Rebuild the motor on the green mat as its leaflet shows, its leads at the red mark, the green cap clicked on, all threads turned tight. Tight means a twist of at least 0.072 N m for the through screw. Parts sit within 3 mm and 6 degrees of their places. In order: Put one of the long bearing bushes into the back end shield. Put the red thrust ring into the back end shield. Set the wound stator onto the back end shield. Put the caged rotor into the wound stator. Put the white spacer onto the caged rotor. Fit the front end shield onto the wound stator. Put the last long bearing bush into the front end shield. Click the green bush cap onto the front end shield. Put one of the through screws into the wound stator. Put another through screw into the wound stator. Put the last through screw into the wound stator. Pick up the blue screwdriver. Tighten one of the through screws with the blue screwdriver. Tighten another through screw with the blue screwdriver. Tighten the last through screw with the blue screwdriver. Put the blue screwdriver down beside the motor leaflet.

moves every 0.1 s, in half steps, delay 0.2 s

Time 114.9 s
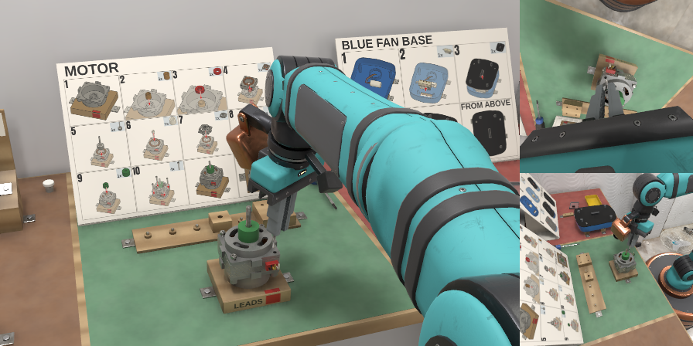C529 R510632442490599509432500427008

R501508498500500497500
R502522497498500496500
R501538498
R501546498
R501550498
R501552498
R500540497
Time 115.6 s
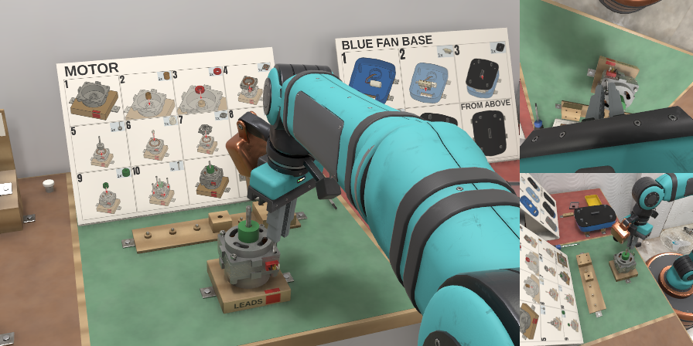C529 R510636442491599509432500427008

R500526497
hold
hold
R500502500
hold
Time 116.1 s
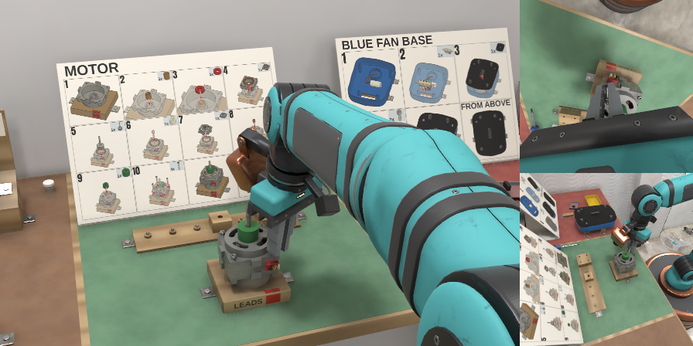C529 R510643442491599508432500427008

hold
hold
hold
R503496500
hold
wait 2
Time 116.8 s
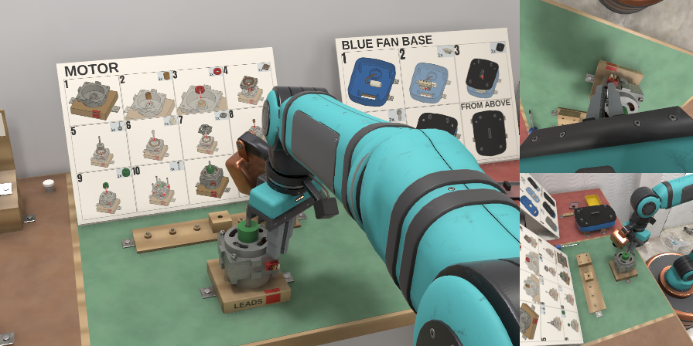C529 R510643442491599508432500427008

R501498498500500500510
hold
hold
hold
R500494500
R503476502500502500500
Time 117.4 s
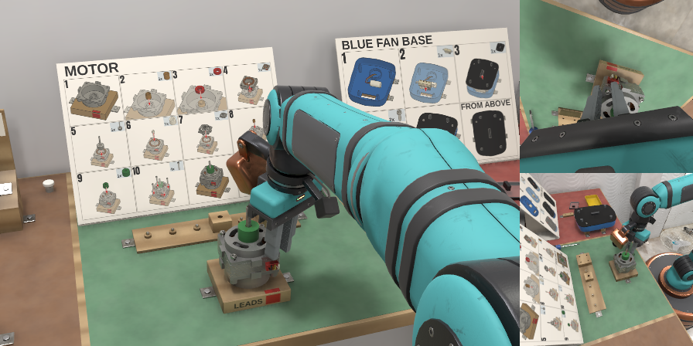C529 R510643442491599508432500427018

R509458512502506501510
R531454543505512504500
R554464575506518505500
R569486608508522506500
R572502622507524508500
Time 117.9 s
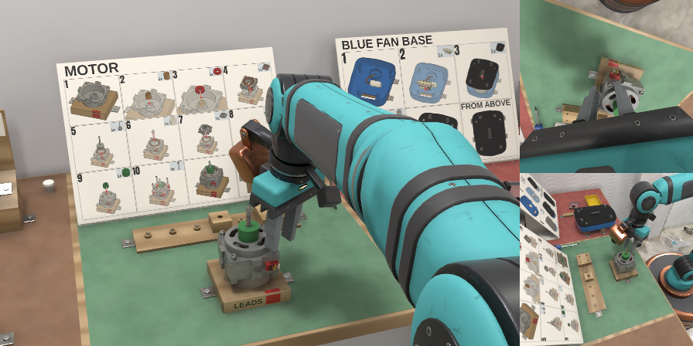C529 R513637446491599510429500430028

R560516631510524507500
R549524636510524507500
R537532639511524505500
R530536639509524504500
R527538639509524504500
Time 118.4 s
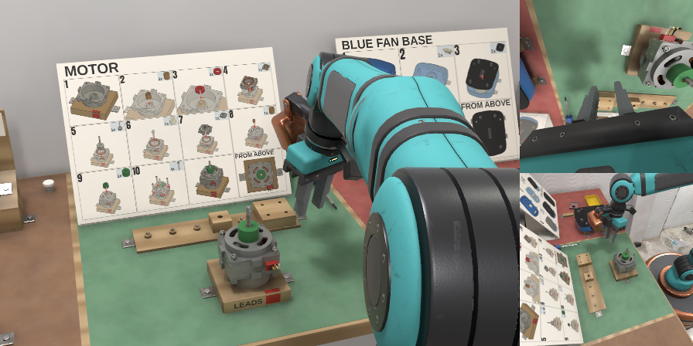C529 R525638471488598517418500442028

R524538639511524505500
R526538641512524504500
R526538641512524504500
R524538639512522504500
R522536633512522504500
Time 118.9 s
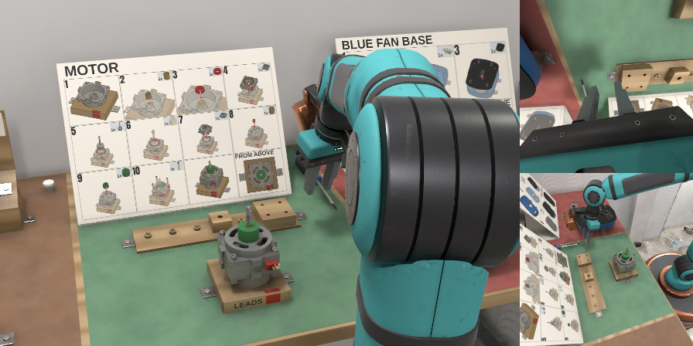C529 R531647500488596525410500457028

R518528610510518503500
R514520582509514502500
R507510548
hold
R499498504503502500500
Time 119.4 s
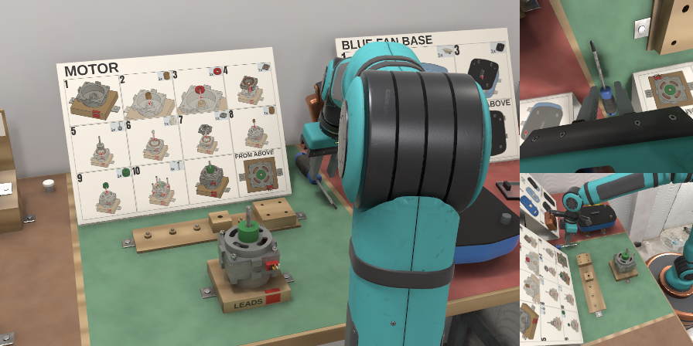C529 R536653524490594532405500469028

hold
hold
hold
hold
hold
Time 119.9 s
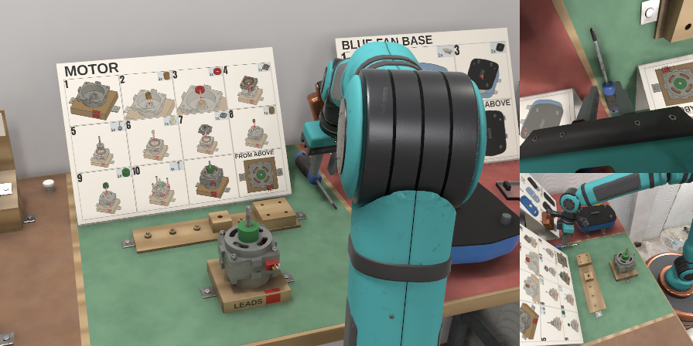C529 R536654525490594533404500470028

R500498497
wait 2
R498512499
R499528502500502500500
R499544502
R500546500
R500534497
R500520497500500500500
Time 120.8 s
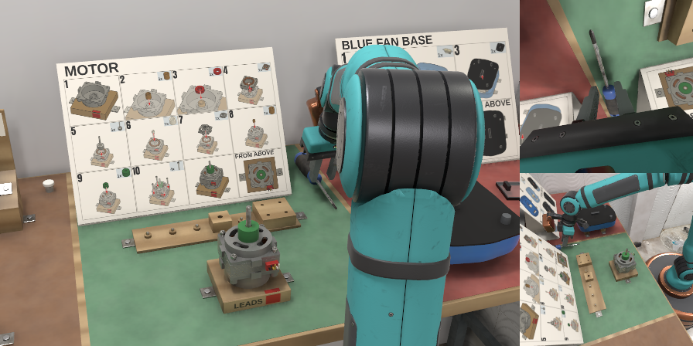C529 R536659526490594533404500471028

hold
hold
hold
R500498497500500500472
hold
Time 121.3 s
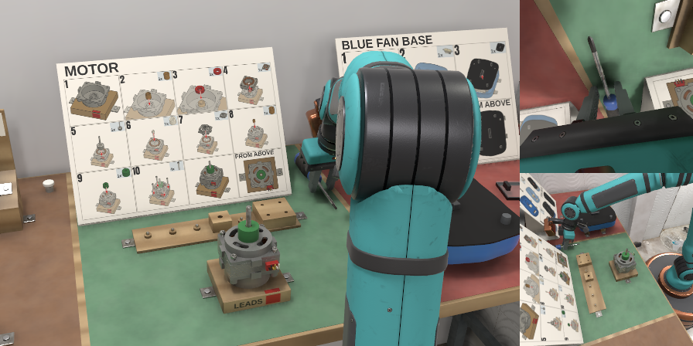C529 R536663526490594533404500471028

hold
hold
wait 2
R500492490500502500500
R502486477500506500500
R499482457500512500500
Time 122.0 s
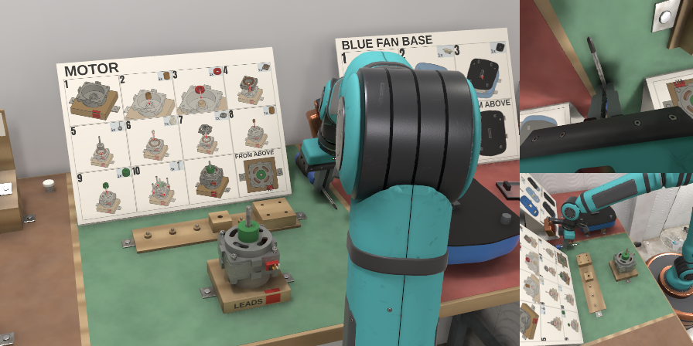C529 R536663526490594533404500471005

R496486438500522500500
R493496435500526500500
R496506445500522500500
R496508465501514498500
hold
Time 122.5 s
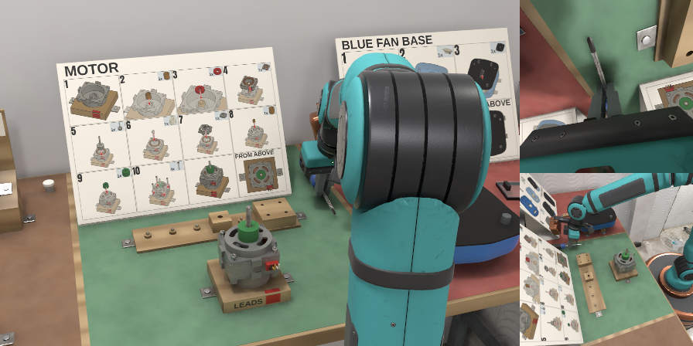C529 R535661516494594534401500483005

hold
hold
hold
R500498497502500501516
hold
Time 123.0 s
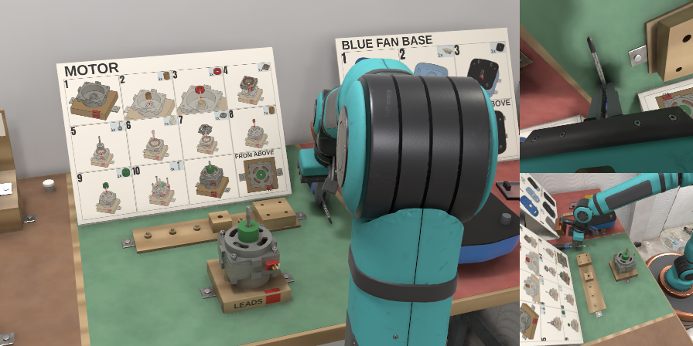C529 R535663513496594534401501487005

hold
R498496499500500500500
R498486499
R498470499
R498448509
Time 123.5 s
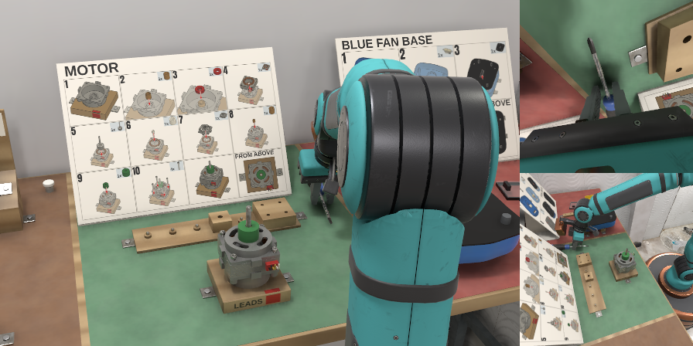C529 R535663513496594535401500487021

R497430528
R493434554500500500527
R488460581
R487490585
R490508574
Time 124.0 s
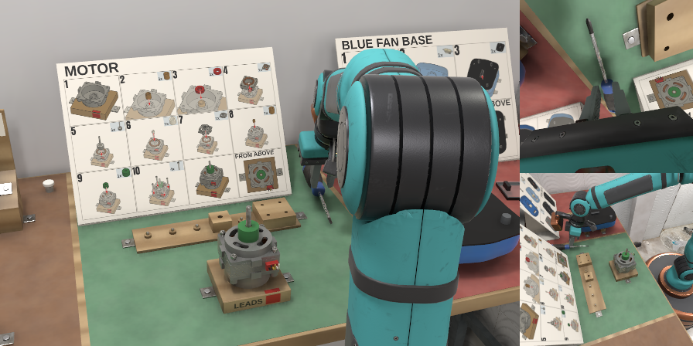C529 R535652519496594534401500487033

R493512547
R496506522
R498500506
hold
hold
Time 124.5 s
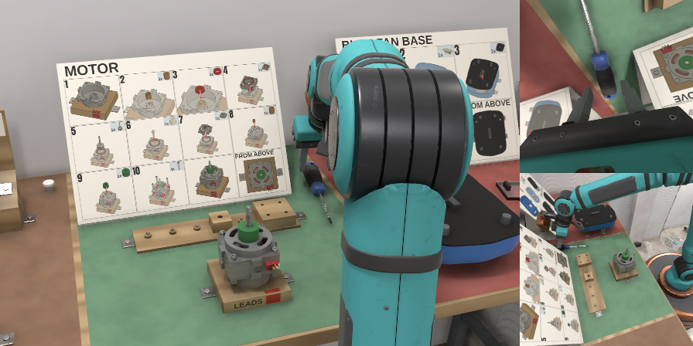C529 R533654531496594534401500487048

R498512499
R498528499
R497544500
R498546499
R500536497
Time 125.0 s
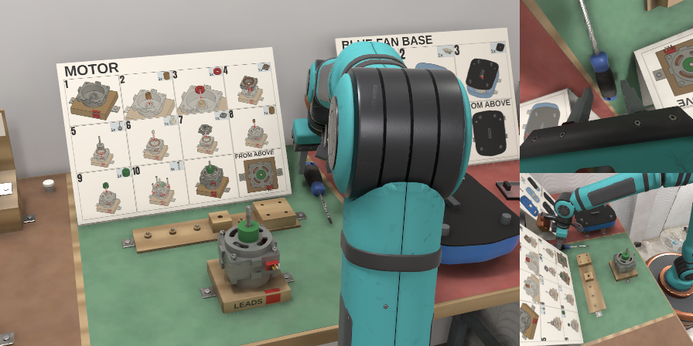C529 R533657531496594534401500487048

R500520497500500500460
R500508497500500500460
R500500497500500500460
R500500497
R500496497
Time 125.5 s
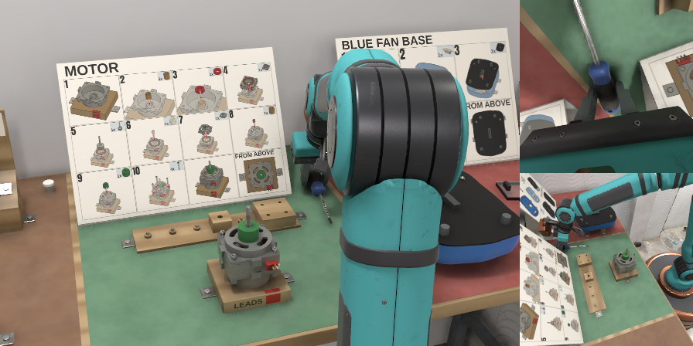C529 R533662531496594534401500487033

R500480497504500501500
R500456497513502502500
R495424494528508503500
R488400489540518502500
R479390482549526501500
R473388475554534500500
R471402471553534499500
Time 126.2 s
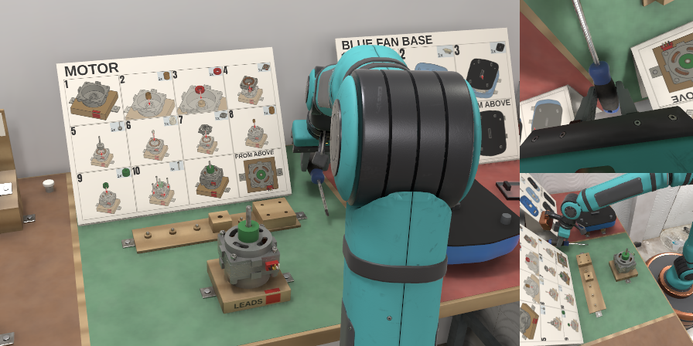C529 R532649530498586551400500495033

R472418467547532497500
R472430467542528496500
R470440466538526496500
R470446466536524494500
R470452463533524492500
